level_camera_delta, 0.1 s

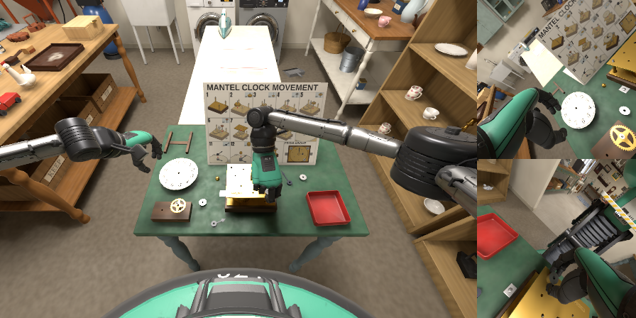R 89 519 291, -1 100 1, 17 1 -99, 21, tips 17 27 125, 25 63 126, 7 64 126, -10 42 56, -22 42 50. L -252 457 350, -1 100 1, -25 0 -97, 36, tips 15 -21 124, 23 -72 125, 6 -72 125, -10 -40 66, -22 -40 60. Base. Head 0 52. Camera 1488, 0 78 62, 100 0 0

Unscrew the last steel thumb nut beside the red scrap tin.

R499500500500559500503t499498499i499501499m500503499r500500500l501499500 L500500500500500500499t500500500i500500499m500500500r500500500l500500500 B500500500 E500500
